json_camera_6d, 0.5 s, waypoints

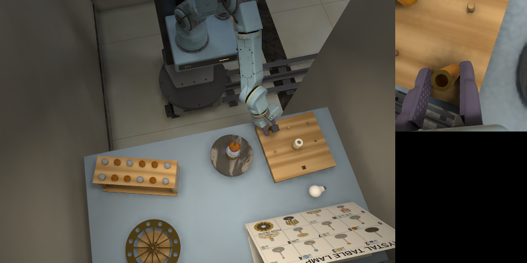R 274 3 1191, 40 69 60, -75 63 -22, 32. Base. Camera 1947, -2 -35 -94
{"arm": {"position": [0.274, 0.003, 1.191], "rotation": [0.528, 0.366, -0.767, -0.749, 0.626, -0.217], "gripper": 0.032}, "base": [0.000, 0.000, 0.000]}

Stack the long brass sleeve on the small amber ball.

{"arm": {"position": [0.279, 0.005, 1.201], "rotation": [0.527, 0.366, -0.767, -0.750, 0.626, -0.217], "gripper": 0.032}, "base": [0.000, 0.000, 0.000]}
